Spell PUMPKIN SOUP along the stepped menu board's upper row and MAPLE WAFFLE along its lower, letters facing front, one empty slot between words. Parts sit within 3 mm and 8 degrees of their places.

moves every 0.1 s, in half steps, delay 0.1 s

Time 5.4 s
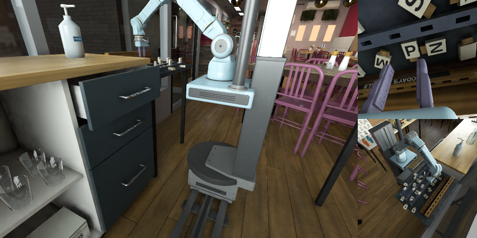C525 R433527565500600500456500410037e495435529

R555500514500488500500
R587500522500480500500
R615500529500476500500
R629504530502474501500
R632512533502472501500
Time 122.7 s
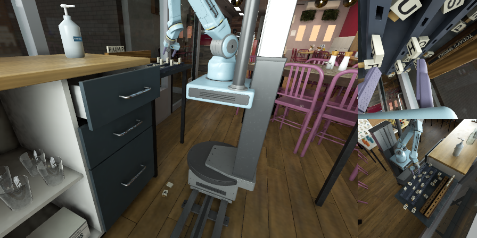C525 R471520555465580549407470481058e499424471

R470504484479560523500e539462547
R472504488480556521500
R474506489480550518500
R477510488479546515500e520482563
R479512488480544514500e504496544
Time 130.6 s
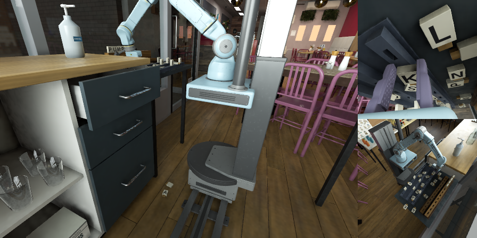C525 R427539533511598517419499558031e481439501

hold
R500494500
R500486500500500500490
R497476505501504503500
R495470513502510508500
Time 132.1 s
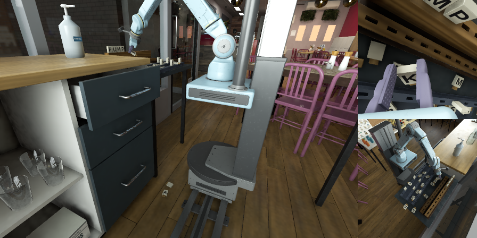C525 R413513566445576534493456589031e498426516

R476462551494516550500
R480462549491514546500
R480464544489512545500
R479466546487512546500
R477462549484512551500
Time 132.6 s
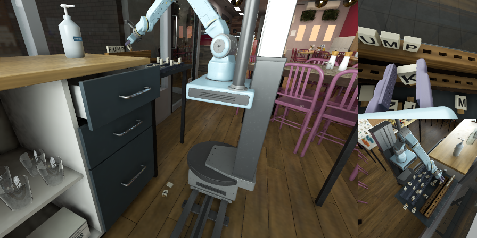C525 R407502581421546539528470591031e509429540

R476456556478514557500
R482468554479512550500
R486496536484506535500e521562578
R487524518491502518500e509562563
R489544510e500560551
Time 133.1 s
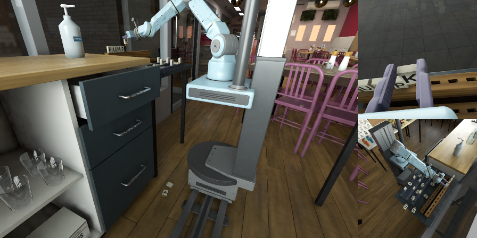C525 R402497592412522541542497591031e516444562

R492542502499500502500e495544532
R495526501e495526516
R497512501
hold
hold
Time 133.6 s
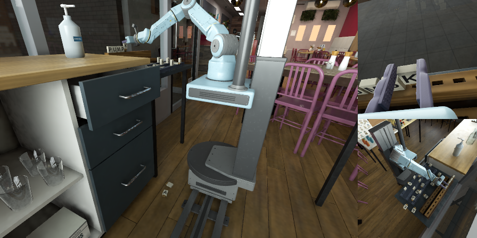C525 R401505593411521542542499591031e515451567

hold
R500502500
R502508501501502498500
R502512501
R500512500
R502510501
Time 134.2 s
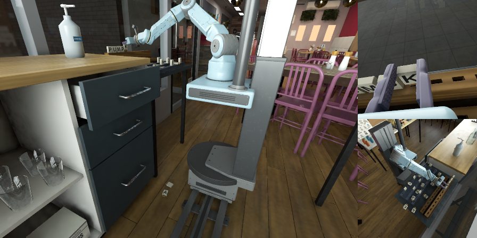C525 R401506593412522542543498590031e515452567

R500508500
R500504500
R500504500
R500502500500500500510
R500502500500500500506
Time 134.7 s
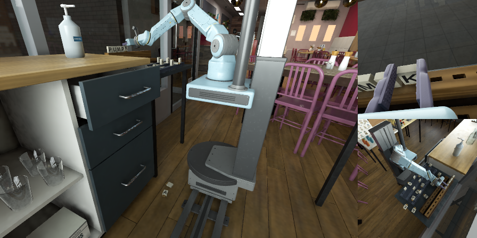C525 R401508593412522542543498590031e515453567

R500500500
hold
hold
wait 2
R503494499
R508486495
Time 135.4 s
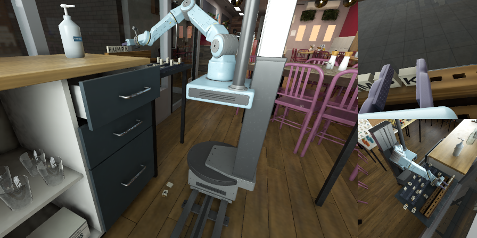C525 R401508593412522542543498590037e515453567

R521470485
R533456468498496499500
R533454433497486493500
R523466399497474486500
R515478378495466481500
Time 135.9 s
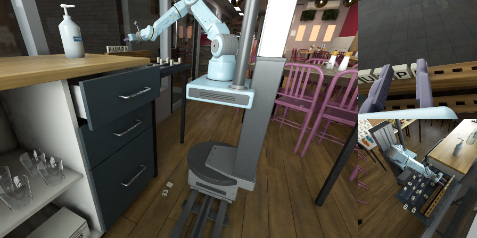C525 R408499582410525535536498593037e523440561

R511486373495464478500
R513492370496462476500
R520498370497458475500
R532504372499454471500
R545508375501452468500
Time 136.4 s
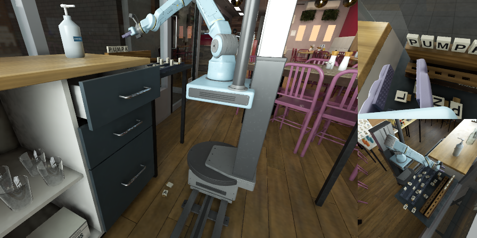C525 R412496547411546501500498600037e527428552

R556510380504450463500
R564512382509448458500
R566514386512446461500e500472458
R568514387515444463500e493478461
R568514391518446466500e488480458
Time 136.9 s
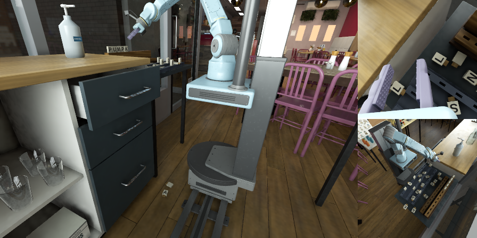C525 R428499514440574469452499588037e528420540

R568512391519448472500e485482456
R565510387517450480500e484484460
R561510387511454486500
R554510386506456494500
R547506386502462501500
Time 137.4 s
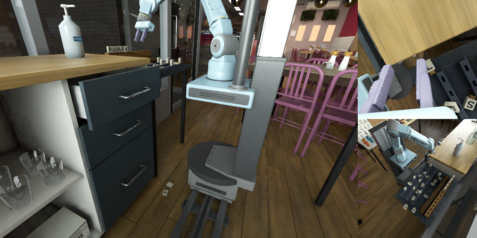C525 R447502480475588460415500553037e524416529

R544504384499468506500
R540506382499470509500e477498465
R537506384498472511500e474498461
R536504382497472512500e471498455
R540506382497472512500
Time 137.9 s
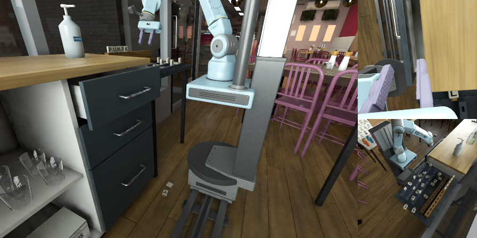C525 R457504451479586453405493530037e518415518

R542510387497472510500
R547518391499466506500
R552530398503462502500
R547546418510466499500e446522438
R541560436517472499500e450524428
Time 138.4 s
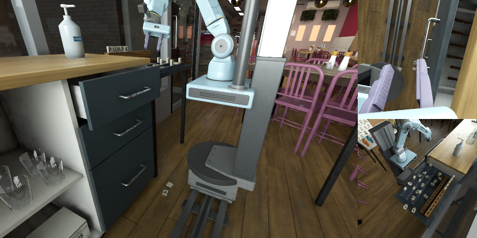C525 R470509421490586449401487499037e506417501

R533570450519476500500e459522417
R530574457522478499500e467522410
R527576463523478500500e472526406
R526582464524480503500e475532401
R528590465526480504500e478538393
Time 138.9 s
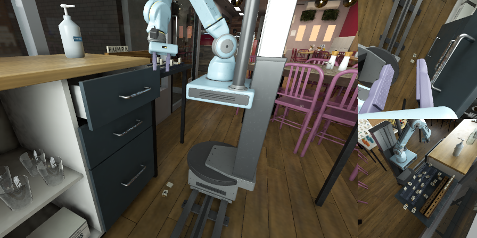C525 R478530408500594466404491474037e497425476

R527598467524478503500e481546388
R526606472523476504500e486556387
R529614475520472505500
R533616480513470505500
R533616485506468506500
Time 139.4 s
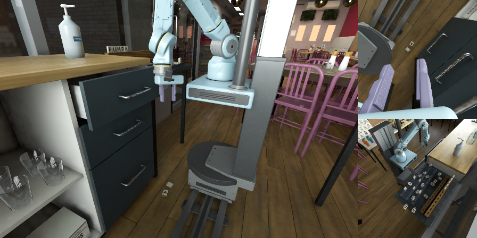C525 R486559400502599487413495451037e493441446

R531616488500468507500
R527612493498470508500
R527602498497472510500
R523594500494474510500e583574384
R523598504489472510500
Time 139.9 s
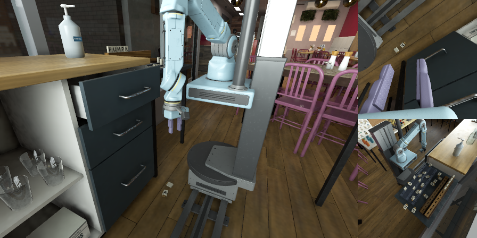C525 R494590398498599487432489428037e507461415

R523608509488470512500
R520596510488472512500
R516580512488478509500e544600454
R510554511490486505500e524568475
R506526506496492502500e511534490
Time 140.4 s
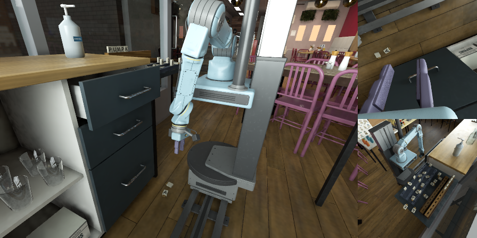C525 R499616400493596474454474415037e521488398

R501510503
R502504501500500500500
hold
hold
hold
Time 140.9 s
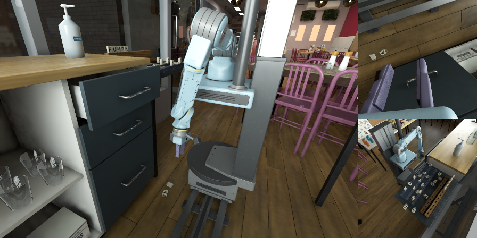C525 R500617401493596474455474415037e522490397

R500502500
R500508500e500508500
R500514500e500514500
R500520500e500520500
R500526500e500526500
R500534500e500534500
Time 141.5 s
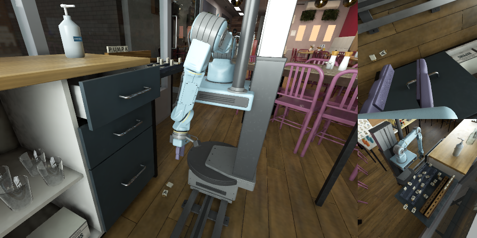C525 R500622401493596474455474415037e522495397

R500538500e500538500
R500544500e497542501
R500548500e497548501
R500548500e500548500
R500544500e500546500
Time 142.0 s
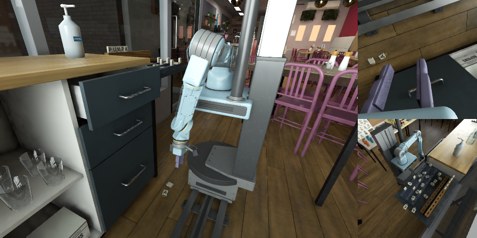C525 R500635401493596474455474415037e521507397

R498538499e500540500
R500538500e500540500
R500536500e500538500
R500534500e500536500
R500532500e500532500
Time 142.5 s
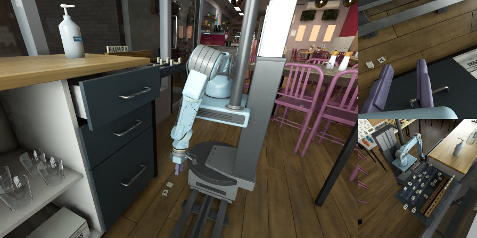C525 R500645401493596474455474415037e521518397

R500532500e500532500
R500532500e500532500
R500534500e500534500
R500532500e502532501
R500538500e500538500
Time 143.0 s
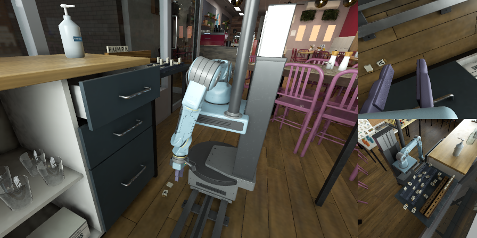C525 R500654401493596474455474415037e522527397

R500540500e500540500
R500540500e500540500
R500538500e500538500
R500538500e500538500
R500538500e500538500
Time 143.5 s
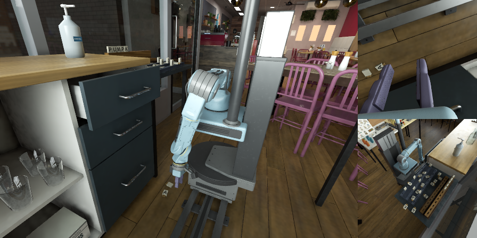C525 R500665401493596474455474415037e522538397

R500538500e500538500
R500538500e500538500
R500538500e500538500
R500538500e500538500
R500534500e500534500
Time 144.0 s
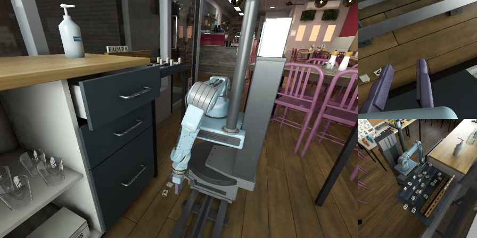C525 R500676401493596474455474415037e522548397

R500534500e499534502
R500540500e499540502
R500544500e500546500
R500540500e500540500
R500540500e500540500
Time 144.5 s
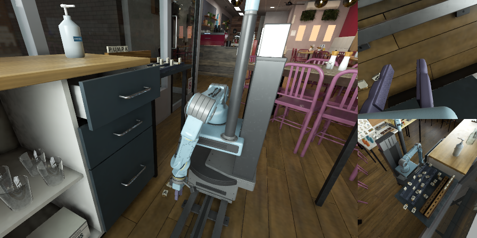C525 R500687401493596474455474415037e521559397

R500540500e500540500
R500538500e500538500
R500538500e500538500
R500536500e500536500
R500536500e500538500
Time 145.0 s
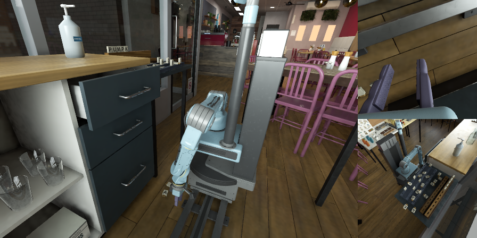C525 R500697401493596474455474415037e521570397

R500532500e500532500
R500532500e500532500
R500534500e500534500
R500534500e500534500
R500534500e500534500
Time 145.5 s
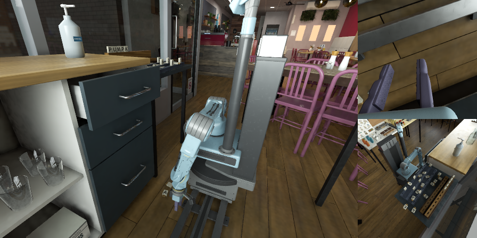C525 R500707401493596474455474415037e521579397

R500532500e502532501
R500532500e502534501
R500532500e502532501
R500526500e499526502
R500520500e500520500
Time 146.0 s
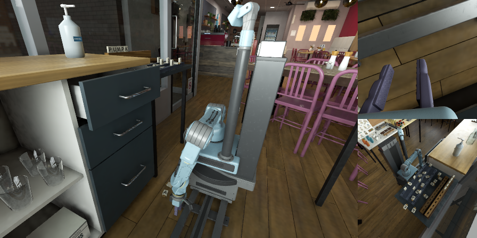C525 R500715401493596474455474415037e522588397

R500514500e500514500
Re500510500
hold
R500502500
hold
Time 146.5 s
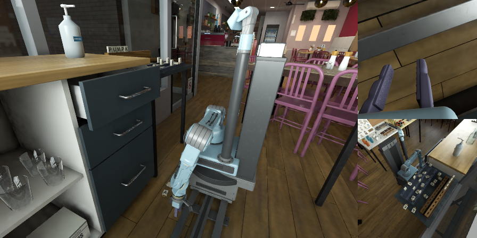C525 R500717401493596474455474415037e522590397

hold
R499500502
R500502504498502499500
R499504509499504497500
R498508527500510493500
R495512544500514488500
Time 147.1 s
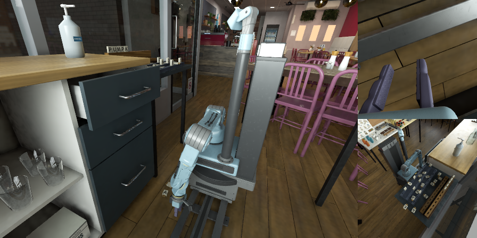C525 R500718402494596474453474416037e518590399

R491520562501516487500e440520527
R487524576504514486500e434528533
R481526582508506486500e435528535
R472528581511498490500e438530537
R462528580518482497500e462534524
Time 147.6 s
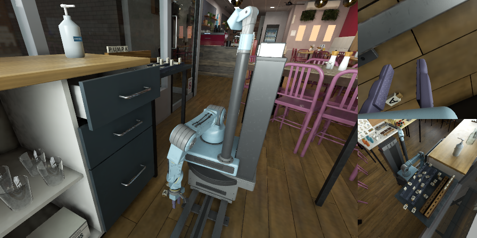C525 R495724424504598479442485420037e501597408

R452526576524466503500e490534505
R449526574527456509500e511542490
R448526576527452514500e528552480
R457526579522460513500e529562482
R473524584514476511500e514566497
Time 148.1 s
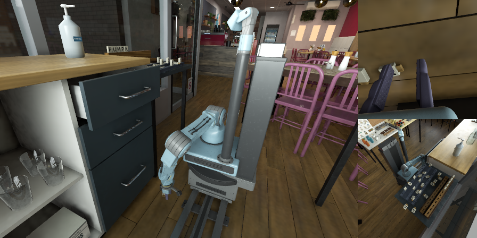C525 R482732446500600503476503403037e503610406

R491522585506496506500e490554513
R505520585499514502500e468546530
R515516584497528498500e451534543
R522512581495534497500e443528552
R524508566492534498500e444520555
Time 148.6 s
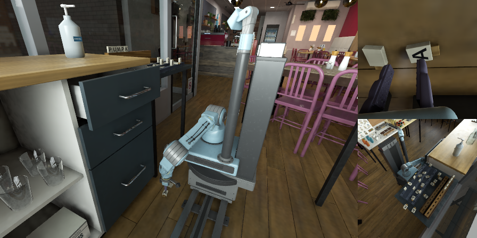C525 R483736467499600504465503406037e493622416

R521506547494528499500e453510547
R514504532497518498500e469506533
R505502515497510498500e484506519
Re494500506
hold
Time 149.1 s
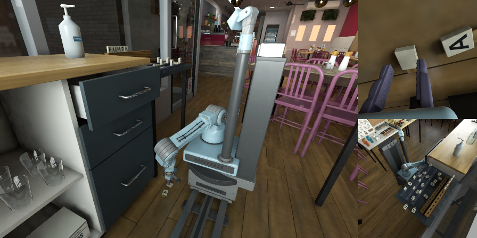C525 R487737477501600499448500414037e486624423

R500500500
hold
hold
R501504498
R502510497502500501500
R502512497
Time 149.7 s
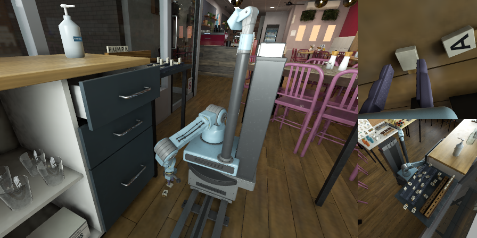C525 R487738476501600500448500414037e486625423

R501510498
R501510498
R504512498500498500500
R503512499
R500510500
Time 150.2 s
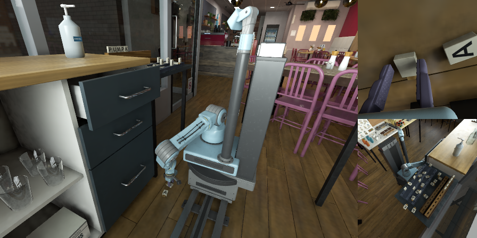C525 R488742476500600500449500414037e487627423

R500510500
R500512500
R500512500e507512497
R500510500
hold
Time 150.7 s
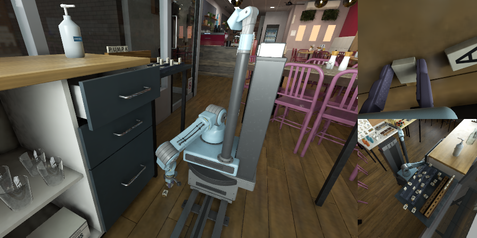C525 R488745476500600500449500414037e488630423

R499502502
hold
R500500500
R500500500500500500487
R502500501
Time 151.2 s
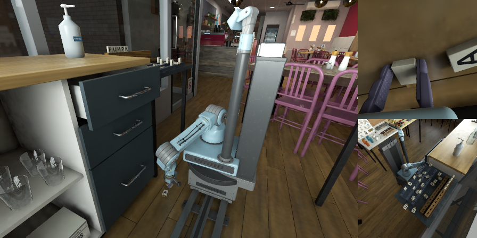C525 R488745476500600500449500414036e488631424

hold
hold
hold
hold
R500500500499500502490
hold
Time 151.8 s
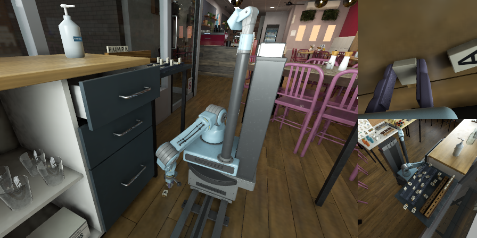C525 R488745476500600500449500414031e488631424

hold
R500496500
R500486500
R500466500
R499446495503496499500e504456481
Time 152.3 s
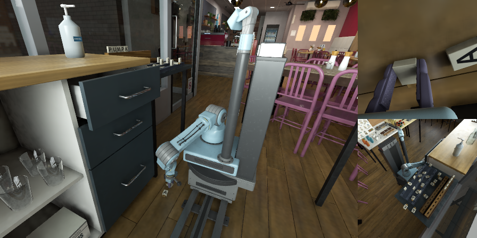C525 R488742476500600499449499414031e487627423

R490438471506478501500e533446452
R480436444508460502500e560440431
R474446426510452506500e580448425
R471458415510450506500e587454429
R473468409509454505500e584464441
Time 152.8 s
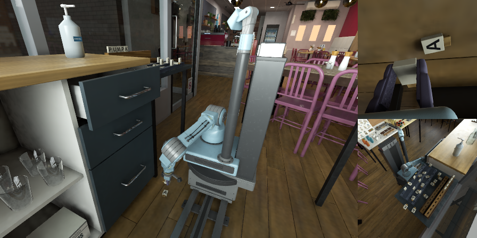C525 R483727463496600506477505403031e503613406

R481478407506466506500
R510492410497504498500
R540504414487542487500e472444516
R557510417478560482500e457452525
R563508421473564484500e461472526
